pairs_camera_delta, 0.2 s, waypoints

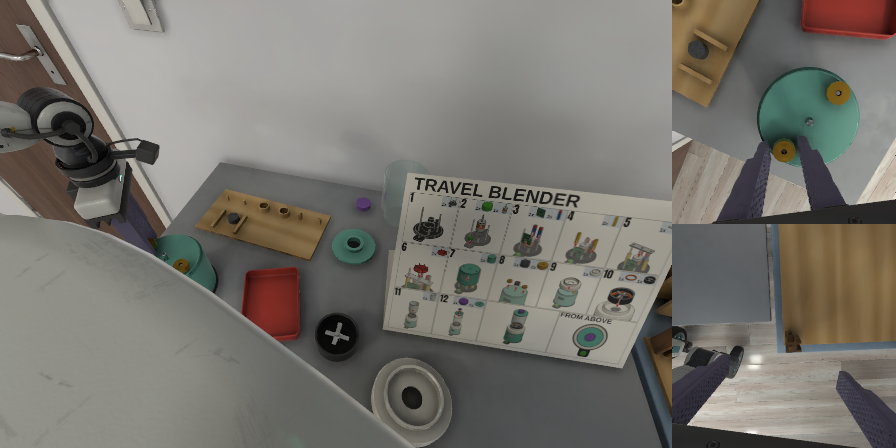R 484 343 227, 0 66 75, 90 33 -29, 128. L -352 36 602, 1 66 75, 32 71 -63, 33. Base. Head 36 49. Camera 1360, 0 -66 -75

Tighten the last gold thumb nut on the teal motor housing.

R: position x=+0 y=-1 z=+0 rotation rx=+0.1 ry=-0.3 rz=-0.3 | L: position x=+0 y=+0 z=+0 rotation rx=-0.1 ry=-33.8 rz=-38.8 | base forward=+0 left=+0 turn_left=+0.0
